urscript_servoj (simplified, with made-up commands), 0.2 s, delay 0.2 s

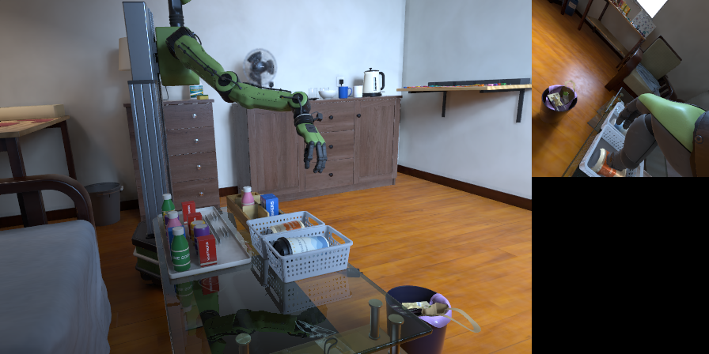R joints 35 43 36 -61 52, 465 -678 654, -14 -4 -99, 22 -98 0, 52, tips 15 13 124, 24 80 126, 6 80 125, -10 40 66. Torso joints 558. Base. Camera 133 -1759 903, 16 96 -24, 98 -17 -4
servoj([0.6112, 0.7553, 0.6198, -1.0715, 0.9049])
rq_move(118)
set_thumb([0.015, 0.013, 0.124])
set_index([0.024, 0.080, 0.126])
set_middle([0.006, 0.080, 0.125])
set_ring([-0.010, 0.040, 0.066])
set_torso([0.558])
set_base([0.000, 0.000, 0.0000])

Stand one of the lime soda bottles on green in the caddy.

servoj([0.6135, 0.7556, 0.6187, -1.0546, 0.8684])
rq_move(117)
set_index([0.024, 0.079, 0.126])
set_middle([0.006, 0.081, 0.125])
set_base([0.000, 0.000, -0.0002])
